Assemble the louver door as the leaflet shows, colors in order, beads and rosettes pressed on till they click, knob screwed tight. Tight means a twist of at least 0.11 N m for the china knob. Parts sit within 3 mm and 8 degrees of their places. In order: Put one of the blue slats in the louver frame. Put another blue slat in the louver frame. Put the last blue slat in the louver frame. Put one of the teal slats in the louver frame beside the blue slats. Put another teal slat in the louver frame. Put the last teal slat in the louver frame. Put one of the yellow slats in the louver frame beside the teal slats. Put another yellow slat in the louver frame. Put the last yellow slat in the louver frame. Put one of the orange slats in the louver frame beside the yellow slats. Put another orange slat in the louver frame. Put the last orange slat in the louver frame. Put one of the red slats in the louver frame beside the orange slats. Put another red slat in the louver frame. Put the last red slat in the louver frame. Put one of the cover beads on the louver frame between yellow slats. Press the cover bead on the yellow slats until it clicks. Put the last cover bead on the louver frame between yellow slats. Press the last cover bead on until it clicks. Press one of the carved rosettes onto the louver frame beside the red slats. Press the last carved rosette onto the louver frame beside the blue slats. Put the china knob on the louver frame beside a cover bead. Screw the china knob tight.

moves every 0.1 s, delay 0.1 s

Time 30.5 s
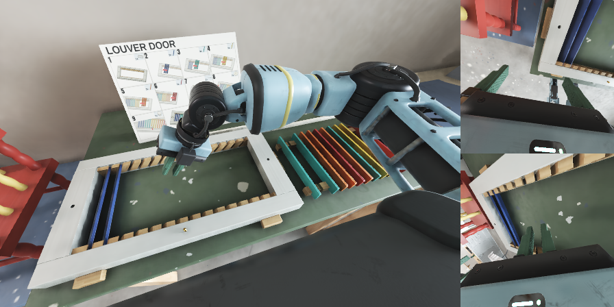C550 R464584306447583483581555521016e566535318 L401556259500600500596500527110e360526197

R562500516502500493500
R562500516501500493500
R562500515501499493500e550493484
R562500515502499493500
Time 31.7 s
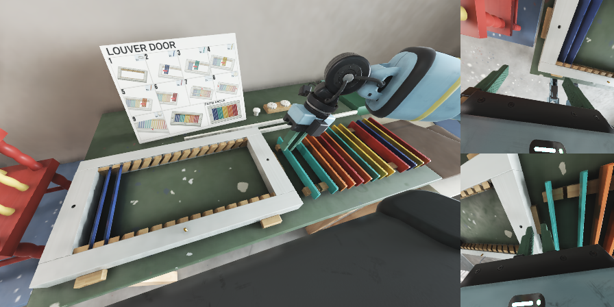C550 R549583326473596490593528525016e627532289 L401556259500600500596500527110e360526197

R563499516501500494500e520502475
R563499516501500494500e517502477
R563500516502500493500
R563499515502500493500
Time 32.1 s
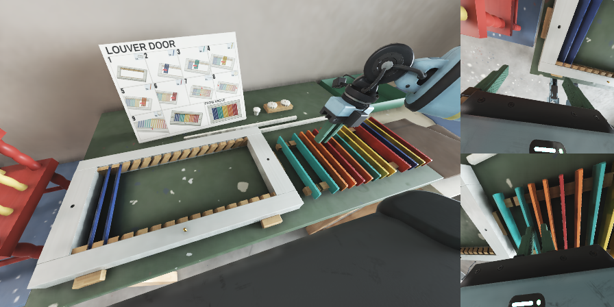C550 R576582333482598493595519526016e635533278 L401556259500600500596500527110e360526198

R563499515502500493500
R563499516502500493500
R563499516502500493500
R562498516502499493500
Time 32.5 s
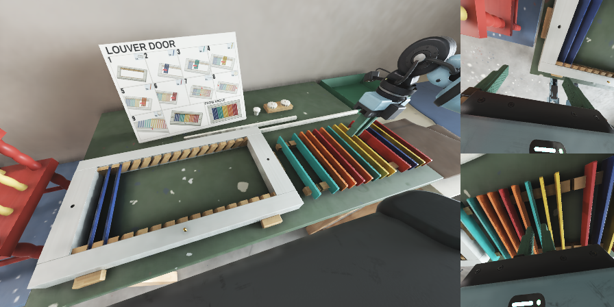C550 R604581339491599495596510526016e639534272 L401556259500600500596500527110e360526198

R561498515501500493500
R557499514501500494500
R542505511502500495500
R524511507
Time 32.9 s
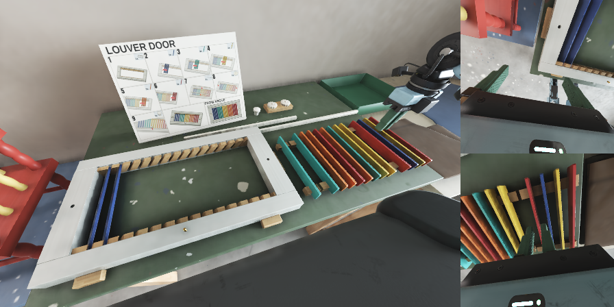C550 R627581345499600497596502527016e639535271 L401556259500600500596500527110e360526198

R510510503
R503505501500500499500
hold
hold
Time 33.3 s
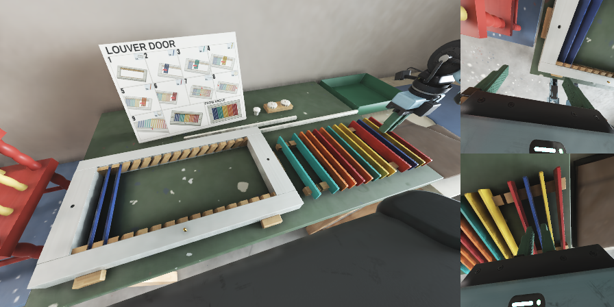C550 R630584345500600497596501527016e639535271 L401556259500600500596500527110e360526198

R499509501
R499518501
R500521500
R500519500501500500484
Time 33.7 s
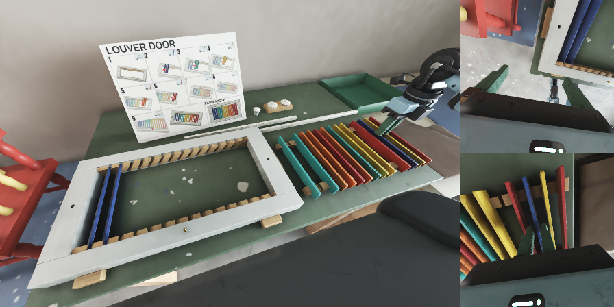C550 R630590346500600497596500527016e639536271 L401556259500600500596500527110e360526198

R500511500
R500503500
hold
R500498500
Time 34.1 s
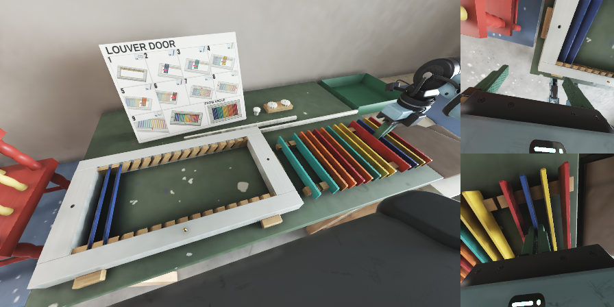C550 R630593346500600498596500527005e639537271 L401556259500600500596500527110e360526198

R500489500
R498478499
R490468497499500501500
R479464495499500502500
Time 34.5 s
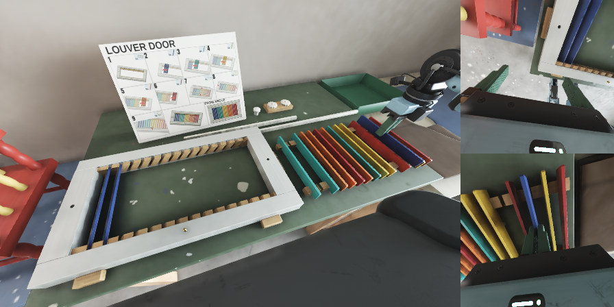C550 R628584345500600498596501527005e639535271 L401556259500600500596500527110e360526198

R460477490498500504500e499494503
R443493486497500506500e498496504
R436500485497499507500e497497506 Le501499499
R435502484497499507500
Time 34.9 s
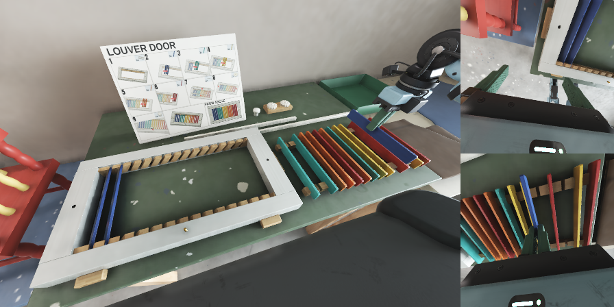C550 R606579340493600495596508527005e638534273 L401557259500600499596500527110e360526197

R434501484498500507500
R434502484497500507500
R434502485497500508500
R435502485497500508500e487495520 Le500501500
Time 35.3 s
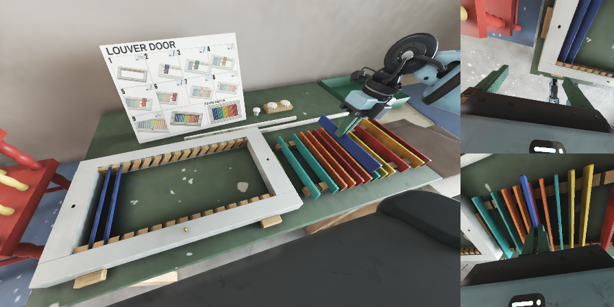C550 R581579334485598492595517527005e636534277 L401556259500600500596500527110e360526197

R434502484497500507500e485493524
R434501484498500507500
R434501484497500507500
R434501485497500508500
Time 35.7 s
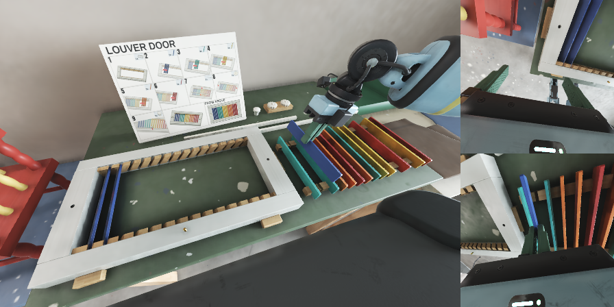C550 R553579327475596488593527526005e629532287 L401556259500600500596500527110e360526198

R433501484498500508500e472497528
R435501484498500507500e468496528
R435501484497500507500e465498528
R434501484497500507500e459499528
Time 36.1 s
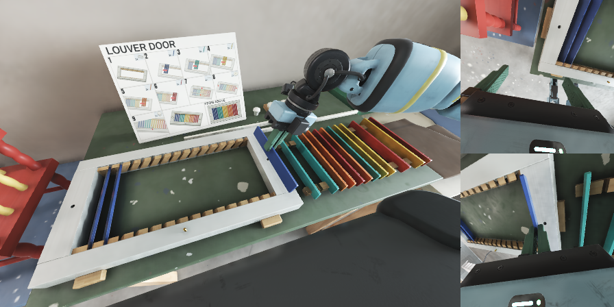C550 R521580319464592484589539524005e613530302 L401556259500600500596500527110e360526198

R434501485498500507500
R433500485498500508500
R434501484498500507500
R435501485498500507500e452501517
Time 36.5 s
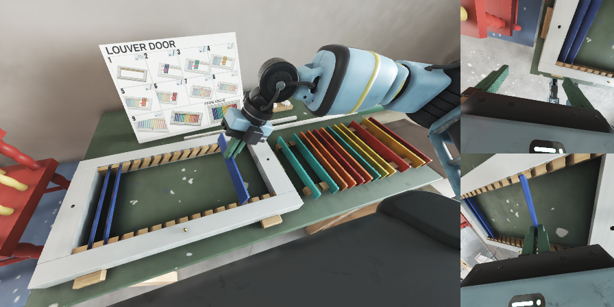C550 R492580313456588481585548523005e592531313 L401556259500600500596500527110e360526197

R435501485498500507500
R435501485498500507500
R435501484497500507500
R435500485498500508500
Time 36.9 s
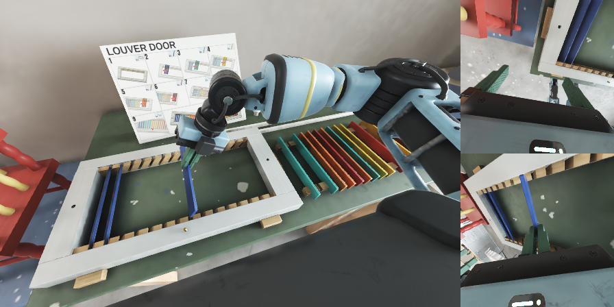C550 R464581306448582477580556521005e569534318 L401557259500600499596500527110e360526198

R438501486498500507500
R444503487498501506500e454506497
R459508489499501505500
R475510493
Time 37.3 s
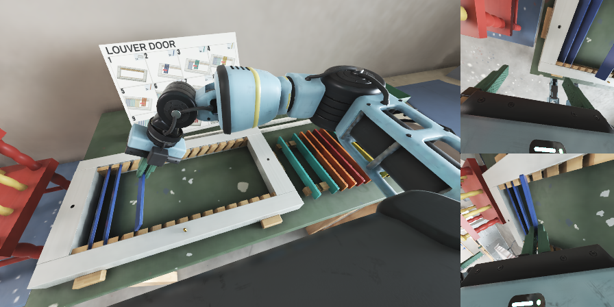C550 R443581300442577475575563519005e553535317 L401556258500600499596500527110e360526197

R488507498
R496503500
hold
R500500500
hold
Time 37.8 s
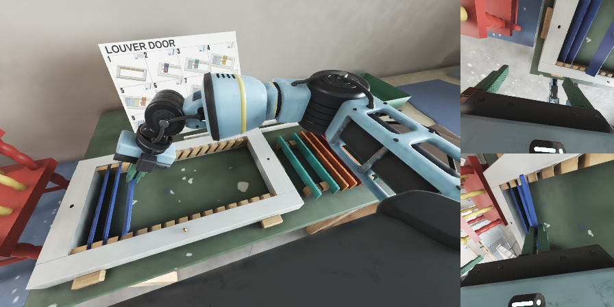C550 R438583299440576475574564519005e547537316 L401555258500600500596500527110e360526198

R499501500
R498503499
R497504499
R497504499
R497504499
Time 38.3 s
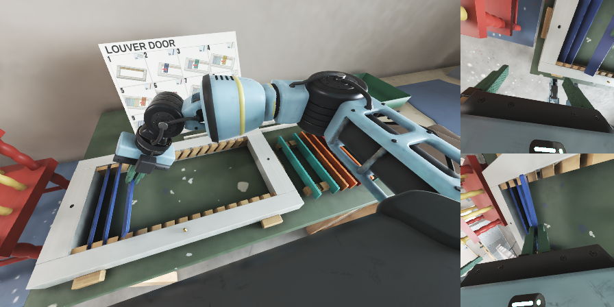C550 R437584299440576475574564519005e546538316 L401555258500600500596500527110e360526197

R497504500501500500500
R496504501
R496505500501501500500
R497505499502502501500
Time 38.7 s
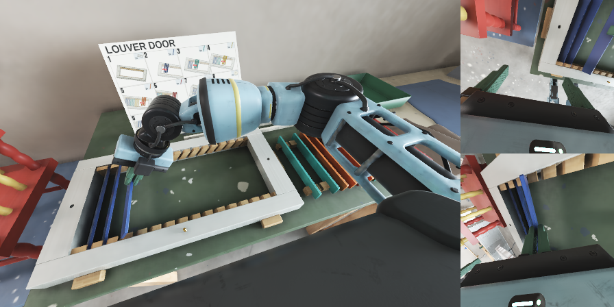C550 R435586299440577476574564519005e544539316 L401555258500600500596500527110e360526197

R497504499
R497503499501501500500
R497504498501501500500
R497504498
